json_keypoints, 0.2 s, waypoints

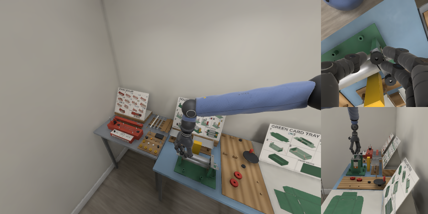R 583 79 176, -1 0 -100, 54 84 0, 27, tips 0 -25 176, 15 24 178, -15 24 178. Base. Camera 138 34 828, 75 35 -56, 42 -91 0
{"arm": {"points": [584.0, 78.2, 295.5, 570.4, 59.0, 175.5, 595.4, 98.4, 175.5], "thumb": [0.0, -25.1, 176.3], "index": [15.2, 24.4, 178.3], "middle": [-15.2, 24.0, 178.0]}, "base": [0.0, 0.0, 0.000]}

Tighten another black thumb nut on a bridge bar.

{"arm": {"points": [584.1, 78.0, 295.4, 580.1, 54.9, 175.3, 587.1, 102.5, 175.6], "thumb": [0.0, -25.8, 176.3], "index": [15.2, 24.7, 178.2], "middle": [-15.2, 24.9, 178.0]}, "base": [0.1, 0.1, -0.001]}
